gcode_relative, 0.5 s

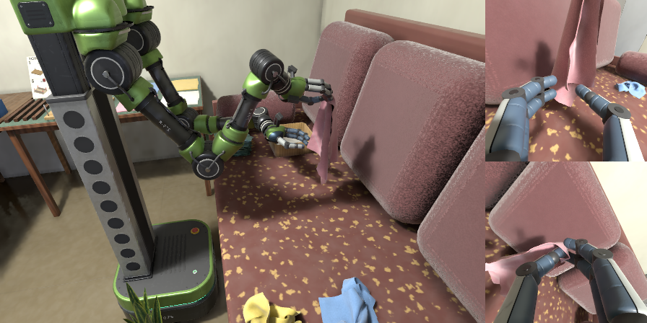R 683 -221 1121, 97 1 -26, 23 -53 82, 0, tips 0 -6 146, 12 5 148, -12 2 147. L 646 -134 908, 75 -66 -11, -66 -75 0, 28, tips 0 23 145, 12 -22 147, -12 -22 147. Base. Camera 322 -1043 1454, 9 83 -55, 99 -14 -5

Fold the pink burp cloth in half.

T2 G91 G1 X17.9 Y-16.3 Z-2.3 A0.0 B0.0 C0.0 S27.5
T2 M100 (index) 0.0 -0.1 -1.1
